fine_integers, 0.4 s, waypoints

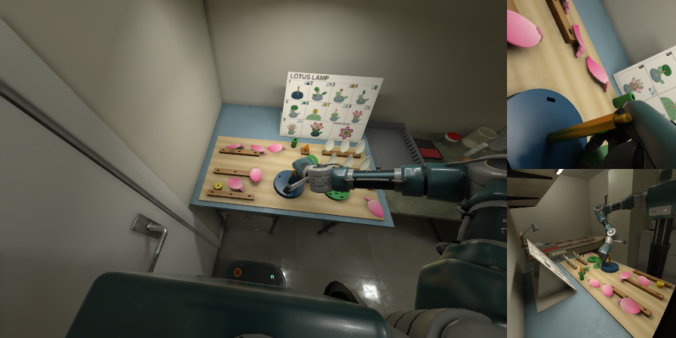R 500 -152 54, 13 -22 -97, 90 44 2, 2, tips 16 36 124, 15 62 125, 7 45 62, -10 43 56, -22 42 51. Base. Head 7 58. Camera 122 4 686, 53 6 -85, 11 -99 0
50046,-15184,5400,15449,24550,-1754,225,1607,3625,12370,1534,6212,12496,660,4488,6241,-980,4304,5589,-2179,4200,5084,0,0,0,1142,10079

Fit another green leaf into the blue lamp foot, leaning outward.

49961,-15067,4348,15449,24547,-1759,34,1695,4153,12275,1635,5661,12392,660,4488,6391,-980,4305,5689,-2103,4115,5132,-7,-8,1,1142,10079
